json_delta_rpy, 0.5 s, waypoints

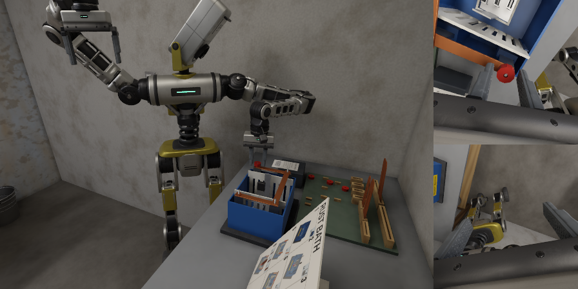R 314 -255 564, 0 0 -100, 0 -100 0, 110. L 289 253 169, 0 0 -100, -39 -92 0, 37. Base. Camera 1074 -31 601, -91 14 -39, 16 99 -2

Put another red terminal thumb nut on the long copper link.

{"left": {"position": {"x": 0.2, "y": 0.0, "z": 44.7}, "rotation": {"roll": 0.0, "pitch": 0.0, "yaw": -0.1}}}
